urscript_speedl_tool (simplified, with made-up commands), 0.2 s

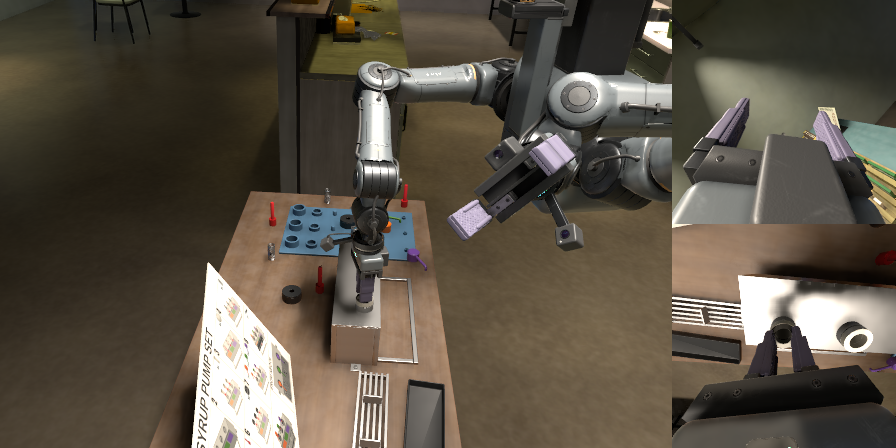R 88 804 1001, 0 100 0, -20 0 98, 23. L 168 258 476, -52 -22 -82, -58 80 16, 94. Base. Camera 1748, 2 53 85, 100 -3 0

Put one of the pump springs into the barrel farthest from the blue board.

right: speedl(in_tool([0.023, 0.053, -0.043, -0.02, 0.06, 0.04]), a=5)
right: rq_move(154)
left: speedl(in_tool([0.000, 0.000, 0.000, 0.00, 0.00, 0.00]), a=5)
left: rq_move(0)
set_base([0.000, 0.000, 0.00])
